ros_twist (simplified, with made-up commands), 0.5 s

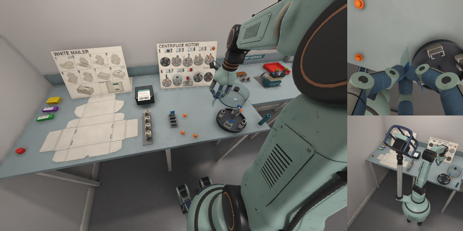R 393 -146 1074, 0 3 -100, -29 -96 -3, 0, tips 0 -8 147, 7 4 146, -6 4 146. Base. Head -17 53. Camera 45 188 1477, 57 -18 -80, -29 -96 0

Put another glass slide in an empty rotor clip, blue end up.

twist: {linear: {x: -0.022, y: -0.149, z: -0.090}, angular: {x: 0.01, y: -0.01, z: -1.19}}
gripper: {position: 0.000}
thumb: {thumb_x: 0.000, thumb_y: 0.000, thumb_z: 0.000}
index: {index_x: 0.002, index_y: -0.003, index_z: 0.000}
middle: {middle_x: -0.002, middle_y: -0.001, middle_z: 0.000}
cmd_vel: {linear: {x: 0.000, y: 0.000}, angular: {z: 0.000}}
head: {pan: 0.00, tilt: 0.00}
